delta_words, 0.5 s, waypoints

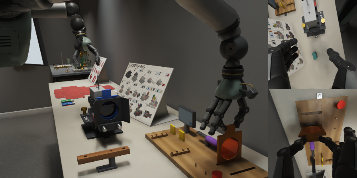R 285 279 711, 0 100 0, -94 0 -34, 28, tips 0 -24 144, 23 86 141, 0 22 146, -23 84 143. L -245 127 1266, 24 88 -41, -97 21 -12, 80, tips 0 49 145, 23 -48 147, 0 -48 147, -23 -48 147. Base. Camera 406, -1 21 98, 100 5 0

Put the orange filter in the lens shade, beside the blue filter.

R left 33 up 68 away 22 tipaway 0 close 14t500540476i500497502m500443455r500495501 L right 0 open 1t500501500i500500500m500500500r500500500 B500500500
